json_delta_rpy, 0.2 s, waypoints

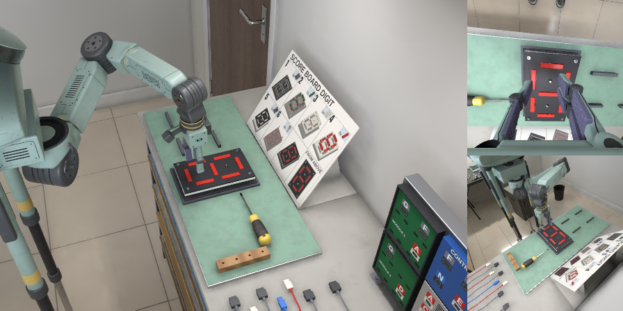R 607 -35 118, 4 6 -100, -7 100 6, 46. Base. Camera 333 -1082 1115, 26 69 -67, 94 -34 0

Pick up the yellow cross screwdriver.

{"arm": {"position": {"x": 18.7, "y": -56.5, "z": -0.5}, "rotation": {"roll": 0.7, "pitch": -3.2, "yaw": 18.9}}, "base": {"forward": -0.3, "left": -0.4, "turn_left": 0.0}}
